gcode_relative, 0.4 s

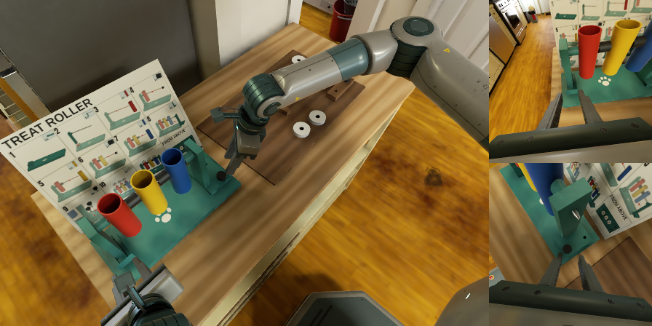R 678 -41 957, 21 22 -95, 74 -68 0, 40. L 627 315 988, 74 -1 -67, -1 -100 0, 40. Base. Camera 358 244 1623, 37 -40 -84, -73 -68 0

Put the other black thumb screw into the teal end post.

T1 G91 G1 X-5.1 Y-93.7 Z0.8 A0.2 B0.5 C-6.5 S42.8
T2 G91 G1 X-0.1 Y-0.4 Z0.2
